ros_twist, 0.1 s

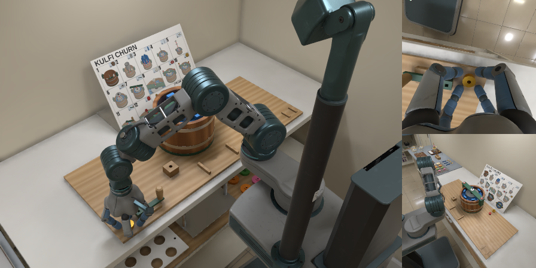R 317 434 33, 0 0 -100, 46 89 0, 42, tips 0 -31 158, 31 0 158, 0 31 157, -31 0 158. Base. Camera -372 686 1039, 59 -44 -68, -60 -80 0

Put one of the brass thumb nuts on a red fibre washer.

twist: {linear: {x: 0.000, y: 0.000, z: 0.000}, angular: {x: 0.00, y: 0.00, z: 0.00}}
gripper: {position: 0.043}
thumb: {thumb_x: 0.000, thumb_y: 0.000, thumb_z: 0.000}
index: {index_x: 0.000, index_y: 0.000, index_z: 0.000}
middle: {middle_x: 0.000, middle_y: 0.000, middle_z: 0.000}
ring: {ring_x: 0.000, ring_y: 0.000, ring_z: 0.000}
cmd_vel: {linear: {x: 0.000, y: 0.000}, angular: {z: 0.00}}
